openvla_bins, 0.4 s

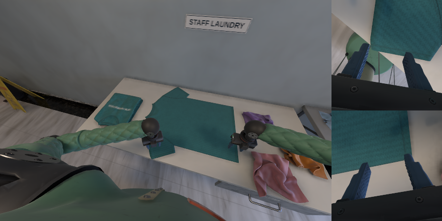R 416 223 714, 0 65 76, 96 21 -18, 56. L -72 213 724, 0 65 76, 97 -19 17, 56. Base. Head 16 49. Camera 1586, 0 -65 -76

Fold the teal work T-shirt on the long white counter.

129 172 151 128 128 128 130 144 166 156 128 128 128 130 128 128 128 128 128
